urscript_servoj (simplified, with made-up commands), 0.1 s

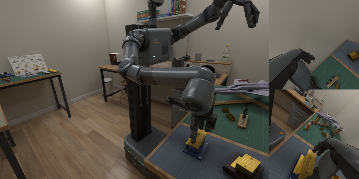R joints 39 49 -20 64 92 -93 -84, 595 -358 77, 0 0 -100, -2 100 0, 76, tips 16 0 123, 28 93 124, 6 93 124, -13 40 67. L joints 109 35 -63 72 -105 93 -121, 570 -81 455, 0 0 -100, -100 0 0, 96, tips 17 13 122, 29 -106 123, 6 -107 125, -18 -107 121. Torso joints 663. Base. Camera 755 -807 428, -71 61 -36, 67 74 -5
right: servoj([0.6894, 0.8634, -0.3527, 1.1250, 1.6065, -1.6283, -1.4608])
right: rq_move(52)
right: set_thumb([0.016, 0.000, 0.123])
right: set_index([0.028, 0.093, 0.124])
right: set_middle([0.006, 0.093, 0.124])
right: set_ring([-0.013, 0.040, 0.067])
left: servoj([1.9105, 0.6164, -1.1080, 1.2602, -1.8263, 1.6186, -2.1120])
left: rq_move(0)
left: set_thumb([0.017, 0.013, 0.122])
left: set_index([0.029, -0.106, 0.123])
left: set_middle([0.006, -0.107, 0.125])
left: set_ring([-0.018, -0.107, 0.121])
set_torso([0.663])
set_base([0.000, 0.000, 0.0000])

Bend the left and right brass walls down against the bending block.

right: servoj([0.7335, 0.8402, -0.3854, 1.0562, 1.5977, -1.6828, -1.5598])
right: set_thumb([0.017, 0.000, 0.123])
right: set_index([0.027, 0.093, 0.124])
left: servoj([1.9119, 0.6150, -1.1077, 1.2605, -1.8258, 1.6202, -2.1104])
set_base([0.000, 0.000, 0.0001])
